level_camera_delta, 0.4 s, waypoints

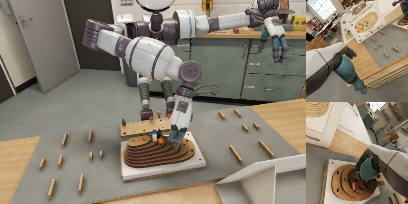R 58 520 578, -18 98 1, -35 -6 -93, 3, tips 22 41 153, 24 75 155, 9 55 83. L 543 352 990, 0 100 0, -15 0 99, 119, tips 21 14 152, 30 -130 154, 6 -130 154. Base. Camera 1393, -3 51 86, 100 6 0

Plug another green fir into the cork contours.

R500488500500500500498t501506499i500493499m500500500 L500500500 B500500500
